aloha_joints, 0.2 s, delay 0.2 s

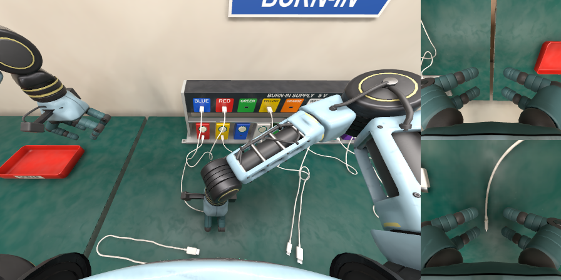R joints 104 16 -113 132 86 -64 114, 251 -7 23, 0 5 -100, 100 0 0, 34, tips 19 -25 110, 19 25 109, -19 25 110, -19 -25 110. L joints 135 77 -116 113 106 -102 -54, 400 347 211, 0 0 -100, -1 100 0, 34, tips 19 25 110, 19 -25 109, -19 -25 109, -19 25 110. Torso joints 621. Base. Head 0 50. Camera 130 2 516, 64 0 -77, 0 -100 0
[2.348, 1.336, -2.031, 1.976, 1.843, -1.778, -0.936, 0.30, 0.019, 0.025, 0.110, 0.019, -0.025, 0.109, -0.019, -0.025, 0.109, -0.019, 0.025, 0.110, 1.816, 0.284, -1.973, 2.308, 1.496, -1.120, 1.995, 0.30, 0.019, -0.025, 0.110, 0.019, 0.025, 0.109, -0.019, 0.025, 0.110, -0.019, -0.025, 0.110, 0.621, 0.000, 0.000, 0.000, 0.001, 0.874]

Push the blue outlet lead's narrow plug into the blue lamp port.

[2.348, 1.336, -2.031, 1.976, 1.843, -1.778, -0.937, 0.30, 0.019, 0.025, 0.110, 0.019, -0.025, 0.110, -0.019, -0.025, 0.109, -0.019, 0.025, 0.109, 1.772, 0.299, -2.040, 2.295, 1.409, -1.079, 1.998, 0.30, 0.019, -0.025, 0.110, 0.019, 0.024, 0.109, -0.019, 0.025, 0.110, -0.019, -0.026, 0.110, 0.621, 0.000, 0.000, 0.000, 0.000, 0.873]
